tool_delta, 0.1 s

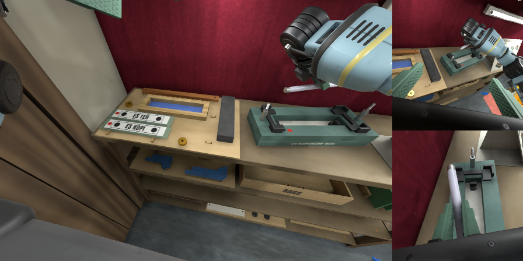R 394 236 420, 71 69 12, 18 -2 -98, 14. L -60 12 181, 71 42 57, 68 -21 -70, 110. Base. Camera 424, 0 73 68, 100 0 0

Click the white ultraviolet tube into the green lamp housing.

R504524524491500512494 L500500500
